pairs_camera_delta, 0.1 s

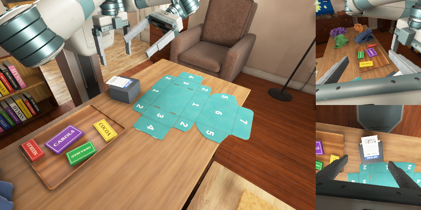R -178 -210 701, -2 75 66, 62 -51 60, 128. L -73 -214 577, -72 67 -15, -64 -56 53, 128. Base. Camera 522, 2 -75 -66

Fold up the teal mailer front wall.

R: position x=+0 y=+0 z=+0 | L: position x=+27 y=+8 z=-41 rotation rx=+8.2 ry=-30.6 rz=+5.8 | base forward=+0 left=+0 turn_left=+0.0
